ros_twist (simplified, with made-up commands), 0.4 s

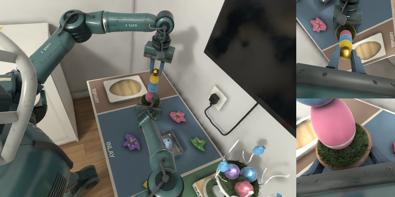R 550 225 29, 48 67 -57, 81 -58 0, 95. L 555 232 253, 0 0 -100, -73 69 0, 26. Base. Camera 227 -232 689, 38 57 -73, 89 -45 11

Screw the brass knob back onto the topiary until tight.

right_twist: {linear: {x: 0.000, y: 0.000, z: 0.000}, angular: {x: 0.00, y: 0.00, z: 0.00}}
right_gripper: {position: 0.085}
left_twist: {linear: {x: 0.000, y: 0.000, z: -0.003}, angular: {x: 0.00, y: 0.00, z: -2.03}}
left_gripper: {position: 0.000}
cmd_vel: {linear: {x: 0.000, y: 0.000}, angular: {z: 0.000}}
